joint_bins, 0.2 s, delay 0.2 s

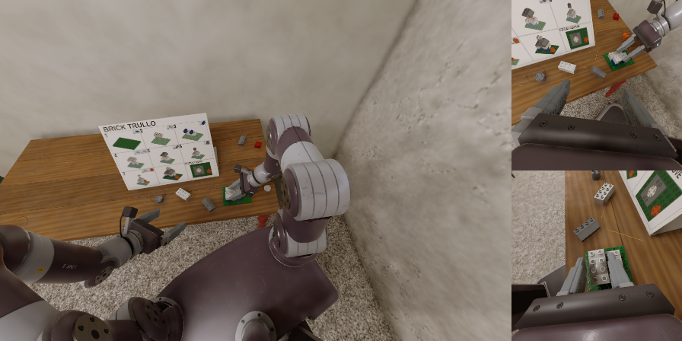R joints 22 8 81 79 80 47 16, 372 -143 58, 28 66 -70, 92 -40 -1, 40. L joints 16 -4 45 135 106 47 5, 324 100 187, 43 -61 -66, -82 -58 0, 94. Torso joints 685. Base. Camera 2 -37 789, 48 -28 -83, -51 -86 0

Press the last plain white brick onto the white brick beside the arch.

126 109 116 147 120 130 142 109 128 128 128 128 128 128 128 255 128 128 128 128
